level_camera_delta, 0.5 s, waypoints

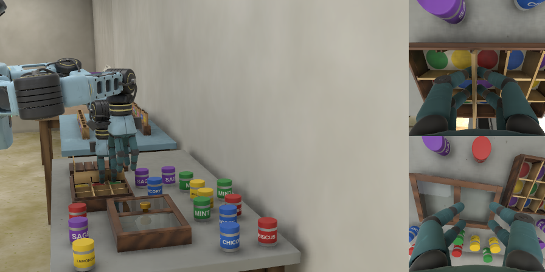R -221 341 1373, 0 100 0, -41 0 91, 41, tips 19 -29 131, 19 29 131, -19 29 131, -19 -29 131. L -313 452 1627, 0 100 1, 26 1 -96, 0, tips 19 5 129, 19 -9 130, -19 -9 131, -19 5 129. Base. Camera 502, 0 19 98, 100 1 0

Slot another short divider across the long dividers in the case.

R502500500500500500501t500500500i500500500m500500500r500500500 L499499501500500501500t500487494i500524487m500524487r500479488 B500500500
